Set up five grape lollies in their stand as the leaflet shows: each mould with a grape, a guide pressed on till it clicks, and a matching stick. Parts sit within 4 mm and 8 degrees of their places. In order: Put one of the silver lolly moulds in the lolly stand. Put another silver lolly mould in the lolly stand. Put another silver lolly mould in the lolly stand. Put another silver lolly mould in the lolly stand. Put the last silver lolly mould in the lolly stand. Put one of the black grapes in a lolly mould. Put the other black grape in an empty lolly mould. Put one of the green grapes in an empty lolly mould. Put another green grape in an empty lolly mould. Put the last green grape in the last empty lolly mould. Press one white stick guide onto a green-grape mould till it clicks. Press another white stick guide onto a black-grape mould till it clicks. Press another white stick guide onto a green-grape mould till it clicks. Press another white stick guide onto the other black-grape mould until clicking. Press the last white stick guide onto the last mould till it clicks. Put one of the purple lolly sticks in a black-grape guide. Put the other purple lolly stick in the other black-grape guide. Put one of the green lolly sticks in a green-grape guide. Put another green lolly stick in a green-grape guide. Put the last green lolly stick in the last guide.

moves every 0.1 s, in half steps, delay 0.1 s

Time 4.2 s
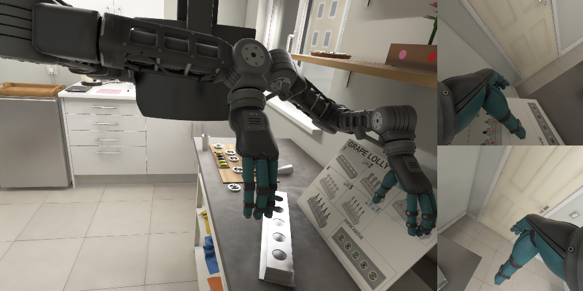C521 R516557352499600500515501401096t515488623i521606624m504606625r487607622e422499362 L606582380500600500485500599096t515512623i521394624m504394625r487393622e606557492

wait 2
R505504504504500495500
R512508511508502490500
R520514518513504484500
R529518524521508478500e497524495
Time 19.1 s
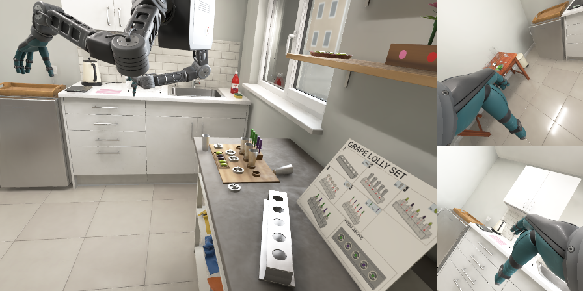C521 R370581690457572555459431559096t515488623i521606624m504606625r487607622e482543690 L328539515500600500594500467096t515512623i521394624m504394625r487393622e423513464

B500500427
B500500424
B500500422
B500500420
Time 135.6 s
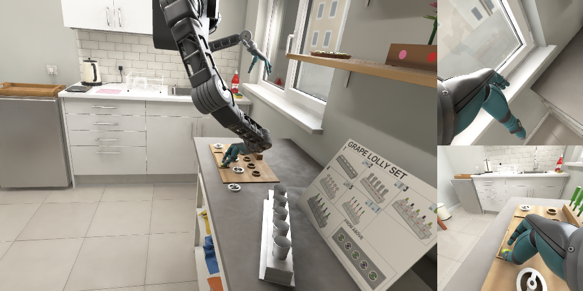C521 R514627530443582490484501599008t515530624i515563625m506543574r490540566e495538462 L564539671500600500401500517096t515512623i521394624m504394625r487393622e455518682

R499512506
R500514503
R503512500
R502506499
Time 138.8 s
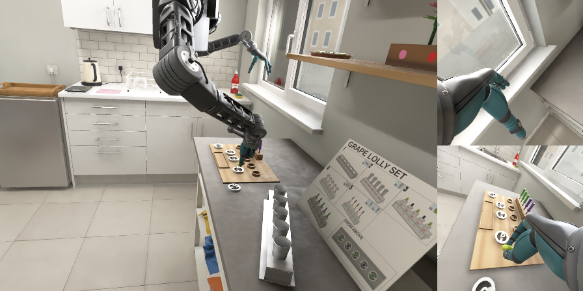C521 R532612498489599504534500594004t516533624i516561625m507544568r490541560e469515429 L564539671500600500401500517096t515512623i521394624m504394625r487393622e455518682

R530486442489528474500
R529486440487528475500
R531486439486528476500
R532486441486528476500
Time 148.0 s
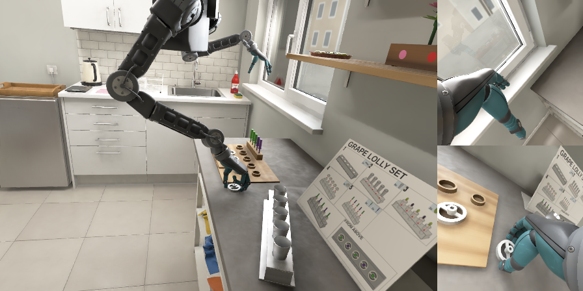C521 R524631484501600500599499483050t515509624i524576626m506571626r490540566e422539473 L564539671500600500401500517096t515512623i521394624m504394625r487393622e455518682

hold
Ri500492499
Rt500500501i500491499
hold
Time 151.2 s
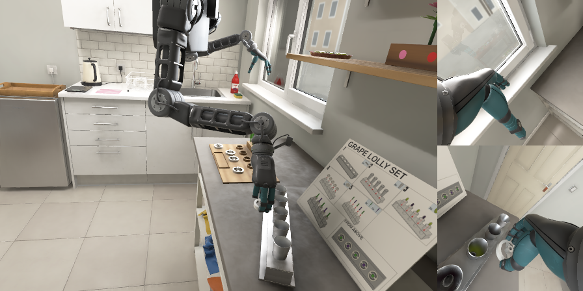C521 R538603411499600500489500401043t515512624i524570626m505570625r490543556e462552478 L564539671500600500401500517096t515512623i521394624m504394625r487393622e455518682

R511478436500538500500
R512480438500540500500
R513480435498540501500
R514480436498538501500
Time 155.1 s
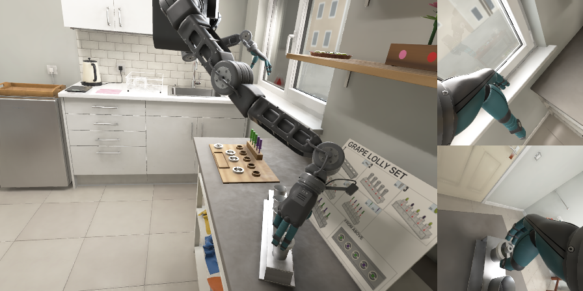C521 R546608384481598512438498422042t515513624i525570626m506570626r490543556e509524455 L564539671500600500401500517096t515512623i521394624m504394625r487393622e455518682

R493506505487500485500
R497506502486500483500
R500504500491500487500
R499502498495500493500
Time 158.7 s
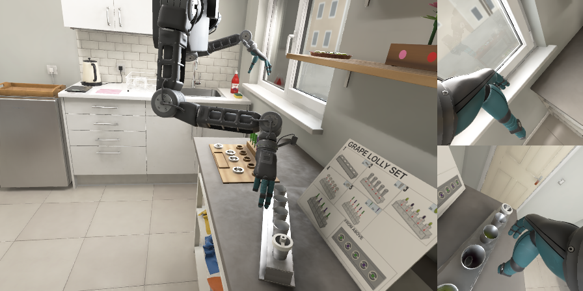C521 R539607434497600500488500401073t515503624i524591625m506591625r490540566e453552482 L564539671500600500401500517096t515512623i521394624m504394625r487393622e455518682

R488514608502464499500e439490504
R488514611502464499500e445488502
R488514611502464499500e451490507
R488514611502464499500e458492513
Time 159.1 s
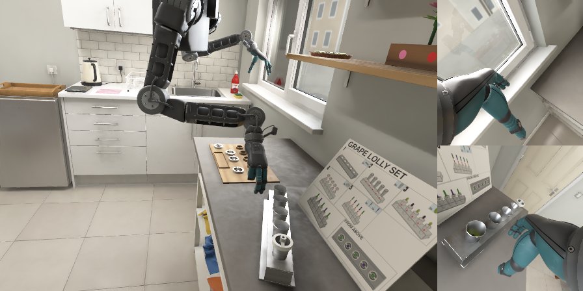C521 R537609454498600499512500401073t515503624i524591625m506591625r490540566e444550482 L564539671500600500401500517096t515512623i521394624m504394625r487393622e455518682

R488512611502464499500e463492514
R487514610502464499500e468492510
R487514610502464499500e472492510
R488514611502464499500e480494509
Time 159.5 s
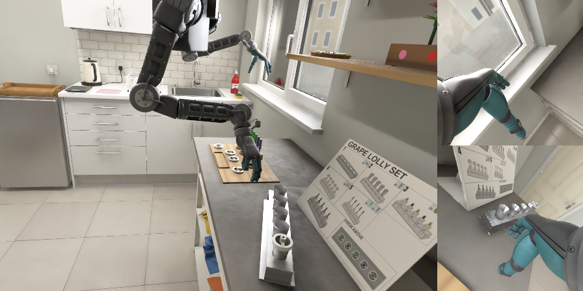C521 R534612481499600500540500409073t515503624i524591625m506591625r490540566e435548485 L564539671500600500401500517096t515512623i521394624m504394625r487393622e455518682

R488512611502464499500
R488514611502464499500
R488514608502464499500
R487516600502466499500
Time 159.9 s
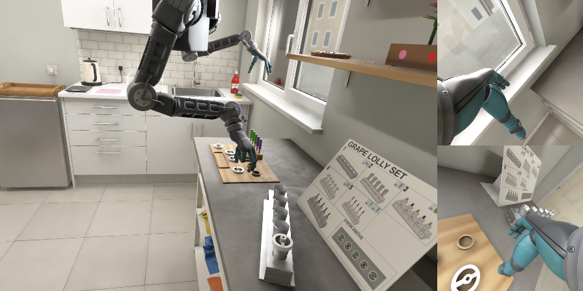C521 R531615504500600500563500422073t515503624i524591625m506591625r490540566e433548489 L564539671500600500401500517096t515512623i521394624m504394625r487393622e455518682

R490518583502472499500e503502508
R494524553500482500500e508504504
R498526528500492500500e510504503
R500518510502496499500e504502502
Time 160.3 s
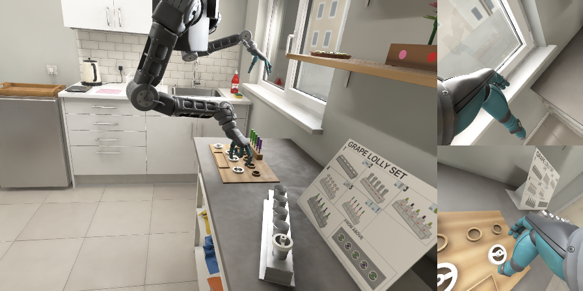C521 R529618519500600500575500434073t515503624i524591625m506591625r490540566e433548490 L564539671500600500401500517096t515512623i521394624m504394625r487393622e455518682

hold
hold
hold
hold
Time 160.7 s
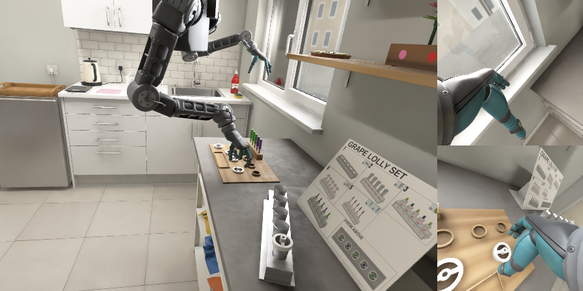C521 R529620520500600501576500435073t515503624i524591625m506591625r490540566e434548490 L564539671500600500401500517096t515512623i521394624m504394625r487393622e455518682

R500506497t500507500i500493500m500495500
R504514495
R505524494498500501500t500506500i500493500m500495500
R505530494t500505500i500494500m500495500
R502532496t500505500i500494500m500495500
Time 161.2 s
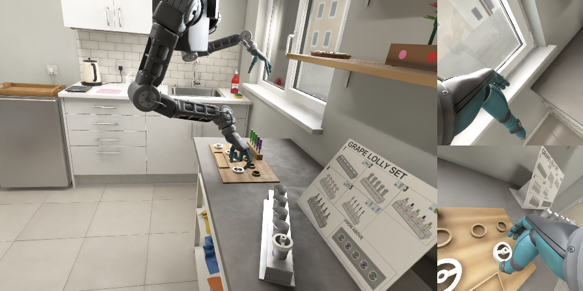C521 R530623519500600500576500435061t515509624i524584625m506586625r490540566e435549490 L564539671500600500401500517096t515512623i521394624m504394625r487393622e455518682

R500530497t500504500i500495500m500495500
R500522500t500504500i500495500m500495500
R500514500t500504500i500496500m500495500
Rt500504500i500496500m500495500
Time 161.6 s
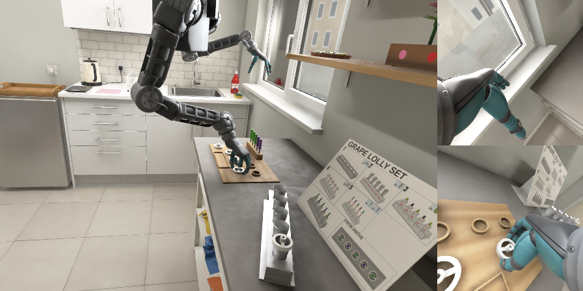C521 R530629519500600500576500435048t515514624i524576625m506579625r490540566e437550491 L564539671500600500401500517096t515512623i521394624m504394625r487393622e455518682

Rt500499500i500501500m500495500
Rm500495500
Rt501501500i500500501m501500500
Rt501510499i500495500m500497499r500500499
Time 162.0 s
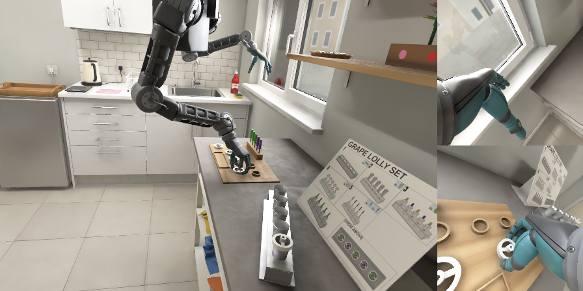C521 R531629518500600500576500435048t514513624i524577625m506575625r490540566e437550491 L564539671500600500401500517096t515512623i521394624m504394625r487393622e455518682

Rt501519498i499491499m500494498r500500497
R497502502t502523496i499488498m500490497
R497488500r500500497
R500470493t502522496i499488498m500488497r500500497
R503460473500502500500e491494477
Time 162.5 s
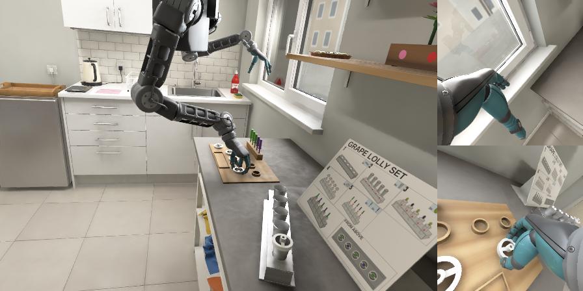C521 R530629519500600500576500435043t515517624i524575625m506575625r490540563e436550491 L564539671500600500401500517096t515512623i521394624m504394625r487393622e455518682

R507460451r500500497e492492464
R512466423e491488452
R514470405500502500500r500501497e493486444
R517472395e496484439
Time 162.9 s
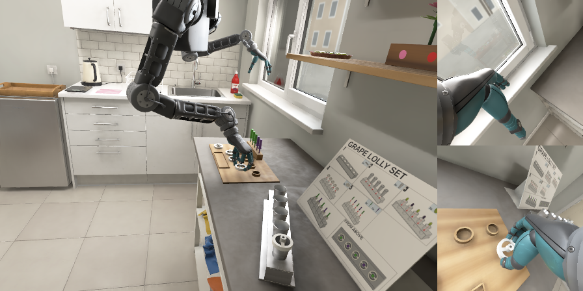C521 R532621509500600500576500435043t515516624i524574625m506574625r490540559e434548484 L564539671500600500401500517096t515512623i521394624m504394625r487393622e455518682

R517472392497504500500e499482440
R517472392r500501499
R519472394500502500500
R519472394500502500500
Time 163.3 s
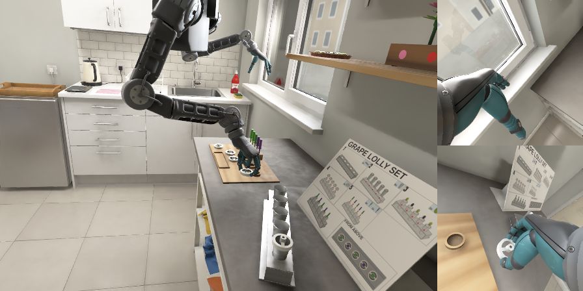C521 R535615487500600499574499433043t515516624i524574625m506574625r490541557e434544471 L564539671500600500401500517096t515512623i521394624m504394625r487393622e455518682

R517472392500504500500r500501499e506472439
R516472394e508470438
R517472392500502500500e509468443
R517472392500502500500e509468447
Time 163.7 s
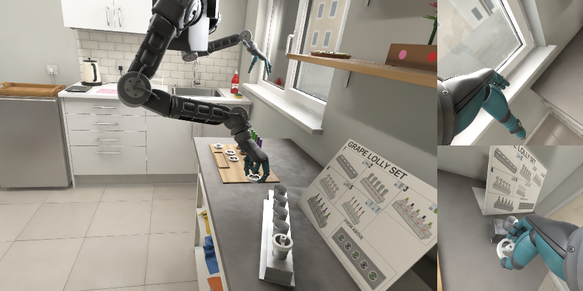C521 R539609461500600500573500432043t515516624i524574625m506574625r490543556e435536456 L564539671500600500401500517096t515512623i521394624m504394625r487393622e455518682

R517472392500504500500e510466449
R517472392e512466450
R516472394e514466454
R516472394499502498500e516466457
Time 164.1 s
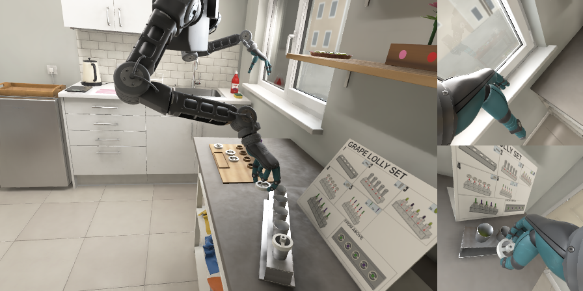C521 R543603441500600500572500430043t515516624i524574625m506574625r490543556e437531448 L564539671500600500401500517096t515512623i521394624m504394625r487393622e455518682

R516472394499504498500e519466457
R519472394
R517474395500502500500
R515480406500502500500
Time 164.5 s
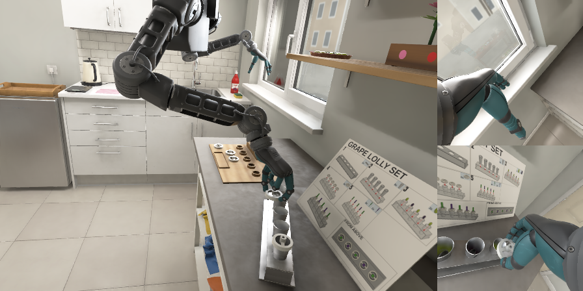C521 R547597416500600500570499429043t515516624i524574625m506574625r490543556e442522437 L564539671500600500401500517096t515512623i521394624m504394625r487393622e455518682

R512488426
R507504451500502500500
R503516473
R501516492
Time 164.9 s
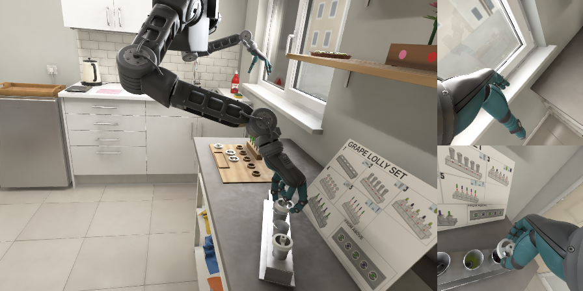C521 R549596402500600500570500428043t515516624i524574625m506574625r490543556e446521434 L564539671500600500401500517096t515512623i521394624m504394625r487393622e455518682

hold
hold
hold
hold
R502508503495502506500t502532491i498485496m499484495
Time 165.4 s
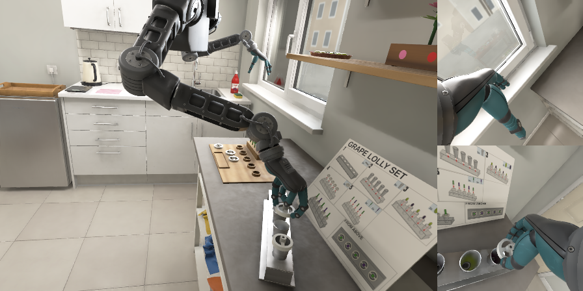C521 R549597401500600500570500428043t515516624i524574625m506574625r490543556e446521435 L564539671500600500401500517096t515512623i521394624m504394625r487393622e455518682

R505516507489504512500t503536490i498483496m499483495
R507526510488504514500t503537489i498482495m500482494
R506534508489504512500m500481494
R505538507491502509500
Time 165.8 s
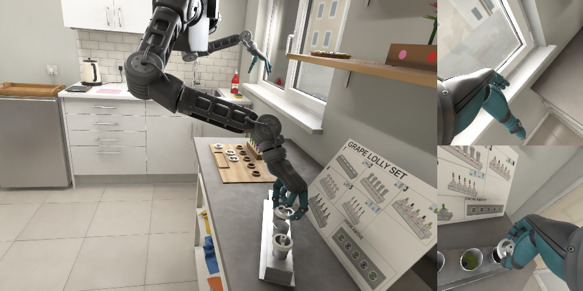C521 R550600402494600494568500427042t515517624i524574625m506574625r490543556e450524437 L564539671500600500401500517096t515512623i521394624m504394625r487393622e455518682

R503534505493500505500
R500526503497500502500
R499518498
R495510493
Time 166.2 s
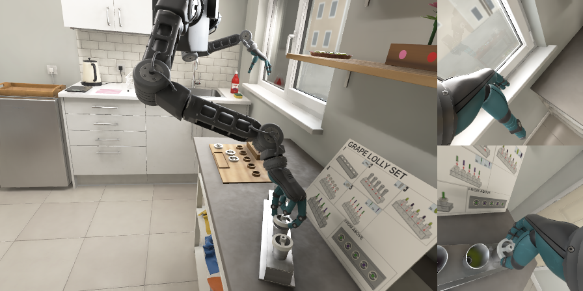C521 R550608403489599490567500426042t515517624i524573625m506574625r490543556e454529440 L564539671500600500401500517096t515512623i521394624m504394625r487393622e455518682

R491504491502500499500
R490504492505500494500
R494504495509500489500
R498504497514500485500
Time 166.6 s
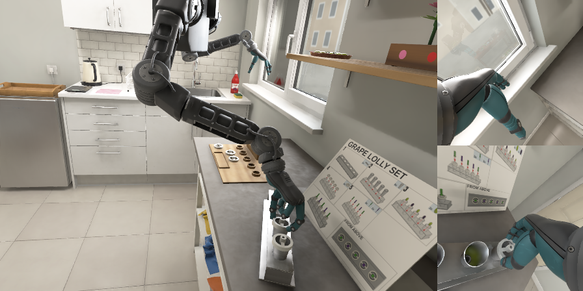C521 R549609402492599492567500426042t515517624i524573625m506574625r490543556e452528440 L564539671500600500401500517096t515512623i521394624m504394625r487393622e455518682

R499504498516500484500
R499504498511500488500
R498504501505500494500
hold
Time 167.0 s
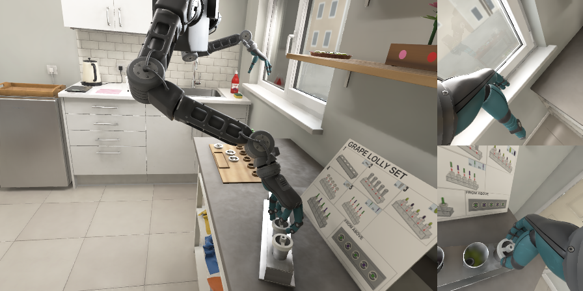C521 R549610402501600501567500426042t515517624i524573625m506574625r490543556e449527439 L564539671500600500401500517096t515512623i521394624m504394625r487393622e455518682

hold
R501504502
R501508502
R498512501
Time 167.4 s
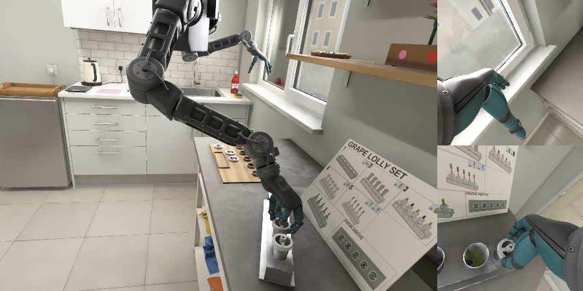C521 R549610402502600501567500426042t514517624i524573625m506574625r490543556e450528440 L564539671500600500401500517096t515512623i521394624m504394625r487393622e455518682

R498516501
R498516504
R498516504
R495518503
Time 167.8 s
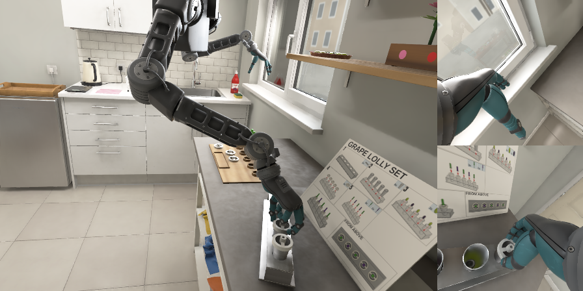C521 R549611402502600501567499426042t514516624i524573625m506574625r490543556e450528440 L564539671500600500401500517096t515512623i521394624m504394625r487393622e455518682

hold
hold
hold
R498506504t502520497i499492499m500491498
R496508505t500500501i500499500m500499500
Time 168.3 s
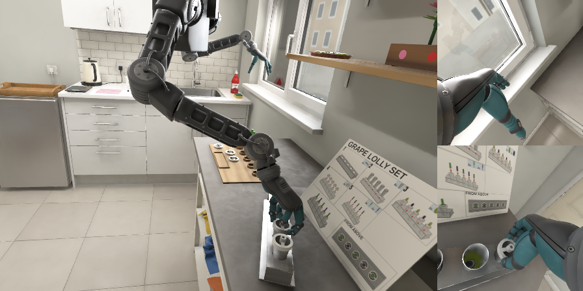C521 R549611402502600501567500426042t514516624i524573625m506574625r490543556e450528440 L564539671500600500401500517096t515512623i521394624m504394625r487393622e455518682

Rt500498500i500502500m500502500
R496506505t500497500i500504500m500504500
R497500502t501492499i500511500m500510500r500499502
R500492500t501487499i499517500m500516500r500499505
